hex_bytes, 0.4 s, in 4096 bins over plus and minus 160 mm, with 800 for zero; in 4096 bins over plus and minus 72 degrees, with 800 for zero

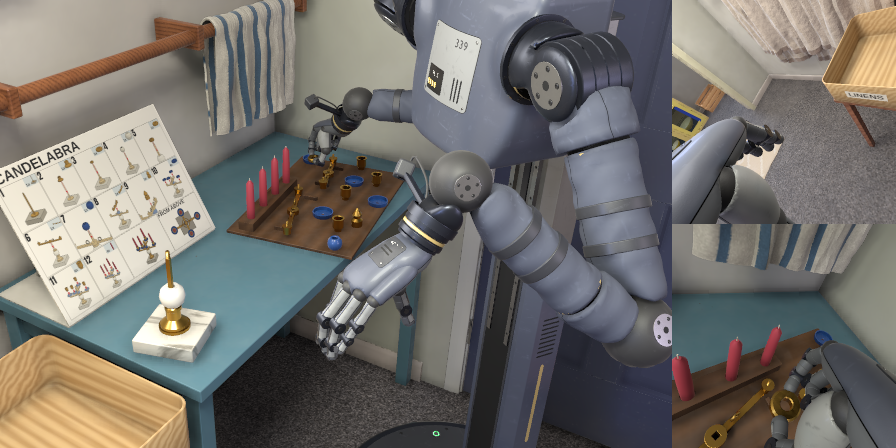R -35 748 1622, -30 95 -8, -28 -1 96, 14, tips 17 26 107, 18 66 108, 6 45 65, -10 42 57, -22 42 52. L 54 570 741, 0 100 0, 92 0 40, 96, tips 15 12 123, 21 -106 124, 4 -106 125, -13 -107 122, -28 -104 102. Base. Camera 882, 1 49 87, 100 -3 0

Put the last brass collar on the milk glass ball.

CB148085B8A97FC616FFF800800800800800800800800800800800800800800800800800800800800800000800800800800800800800800800800800800800800800800800800
